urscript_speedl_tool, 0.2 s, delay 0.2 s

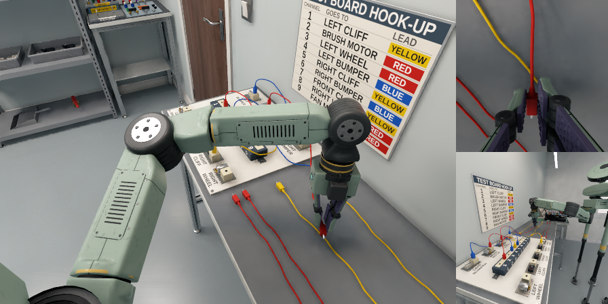R 196 532 360, -2 99 -16, 99 0 -11, 12. Base. Camera 593, -3 66 75, 100 4 0

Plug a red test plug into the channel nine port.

speedl(in_tool([0.037, 0.005, -0.236, 0.03, 0.41, 0.64]), a=5)
rq_move(255)
set_base([0.000, 0.000, 0.00])
